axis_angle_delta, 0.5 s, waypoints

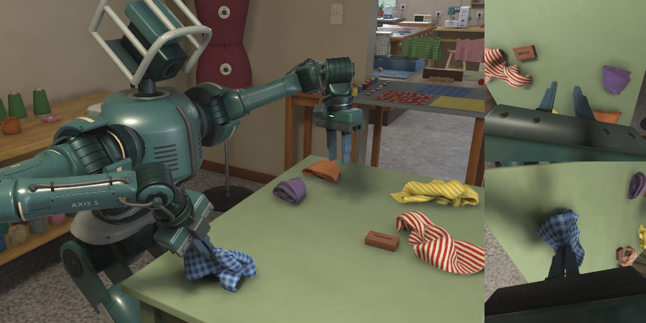R 347 -203 884, 4 55 -84, 5 84 55, 4. L 454 200 969, 8 0 -100, -93 35 -7, 31. Base. Camera 844 -821 1362, -52 78 -35, 84 55 -2

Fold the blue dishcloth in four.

right position: 0.0 -3.7 -3.7; rotation: 1.00 -0.06 -0.01 10.9; gripper: 0.6
left position: 0.0 0.0 0.0; rotation: 0.21 0.40 0.89 0.6
base: 0.0 0.0 0.0
